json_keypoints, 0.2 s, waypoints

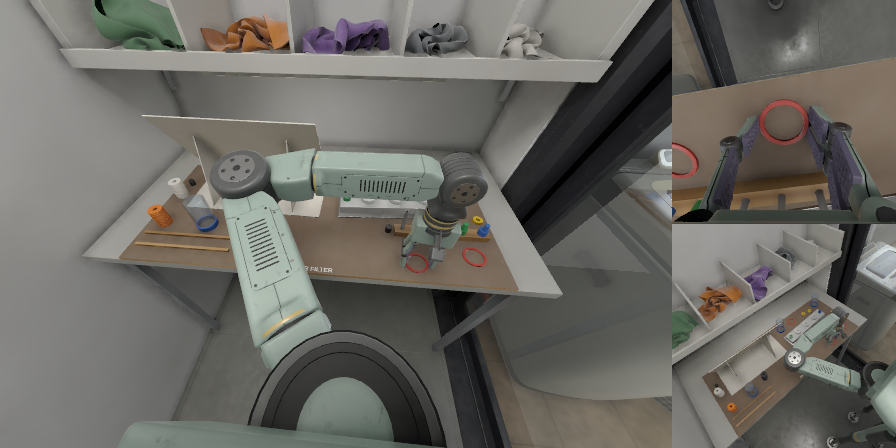R 550 -174 826, 0 0 -100, 17 98 0, 56. Base. Head 5 49. Camera 233 7 1305, 66 5 -75, 8 -100 0
{"arm": {"points": [550.4, -173.7, 946.4, 543.7, -211.3, 826.4, 557.1, -136.1, 826.4]}, "base": [0.0, 0.0, 0.000], "head": [0.082, 0.852]}

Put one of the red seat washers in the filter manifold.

{"arm": {"points": [550.3, -173.8, 943.3, 544.3, -208.5, 823.3, 556.5, -139.0, 823.3]}, "base": [0.2, 0.2, 0.000]}
